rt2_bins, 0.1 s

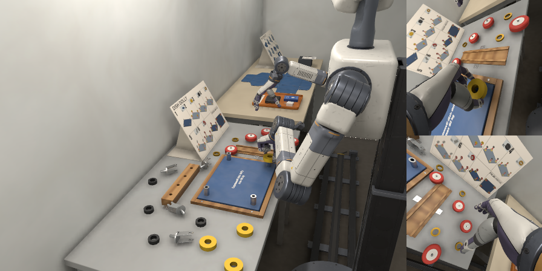R 428 -425 186, -24 0 -97, 97 2 -24, 96, tips 15 -12 123, 21 106 124, 4 106 125, -13 107 122, -28 104 102. L 346 -131 68, 0 1 -100, -71 71 1, 34, tips 15 -13 124, 15 -79 125, 6 -45 63, -10 -43 56, -22 -42 51. Base. Camera 78 1219 847, 36 -82 -44, -92 -38 -4

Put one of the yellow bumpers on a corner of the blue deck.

0 128 128 128 128 128 128 0 128 128 128 128 128 128 128 128 128 128 128 128 128 128 128 128 128 126 128 128 128 206 128 128 128 128 128 128 128 128 128 128 128 128 128 128 128 128 128 128
